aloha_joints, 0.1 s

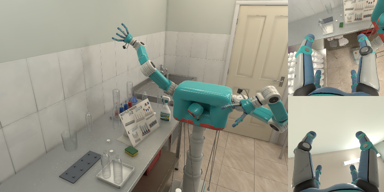R joints 124 41 56 105 -18 -70 -144, 125 -704 894, 33 -76 55, 71 59 39, 123, tips 0 -69 124, 68 0 124, 0 68 124, -69 0 123. L joints 73 61 -18 88 -61 97 -91, 456 227 534, 7 -74 -67, -86 -39 34, 126, tips 0 73 123, 73 0 123, 0 -73 123, -73 0 123. Torso joints 564. Base. Camera 1529 240 1041, -82 -41 -39, -45 89 1
[1.268, 1.057, -0.317, 1.530, -1.072, 1.700, -1.593, 1.00, 0.000, 0.073, 0.123, 0.073, 0.000, 0.123, 0.000, -0.073, 0.123, -0.073, 0.000, 0.123, 2.169, 0.722, 0.984, 1.830, -0.320, -1.216, -2.509, 0.98, 0.000, -0.069, 0.124, 0.068, 0.000, 0.124, 0.000, 0.068, 0.124, -0.069, 0.000, 0.123, 0.564, 0.000, 0.000, 0.000]

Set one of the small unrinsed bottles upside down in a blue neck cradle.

[1.268, 1.057, -0.317, 1.529, -1.072, 1.701, -1.594, 1.00, 0.000, 0.073, 0.123, 0.073, 0.000, 0.123, 0.000, -0.073, 0.123, -0.073, 0.000, 0.123, 2.154, 0.708, 0.992, 1.839, -0.307, -1.191, -2.503, 0.92, 0.000, -0.064, 0.124, 0.064, 0.000, 0.124, 0.000, 0.064, 0.124, -0.064, 0.000, 0.123, 0.564, 0.000, 0.000, 0.000]
